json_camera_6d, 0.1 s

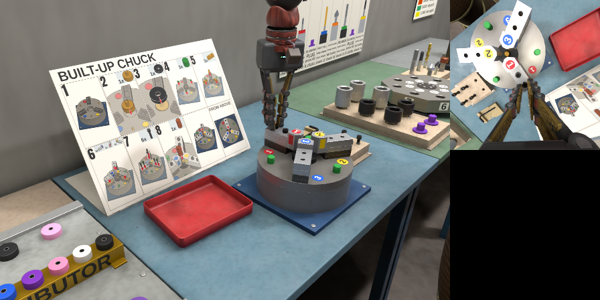R 115 -71 896, -1 88 47, -97 11 -21, 12. Camera 507, 1 -88 -47
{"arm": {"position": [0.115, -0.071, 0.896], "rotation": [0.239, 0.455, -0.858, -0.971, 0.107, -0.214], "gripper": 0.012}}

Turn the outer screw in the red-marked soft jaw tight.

{"arm": {"position": [0.118, -0.072, 0.895], "rotation": [-0.319, 0.440, -0.839, -0.948, -0.155, 0.280], "gripper": 0.009}}
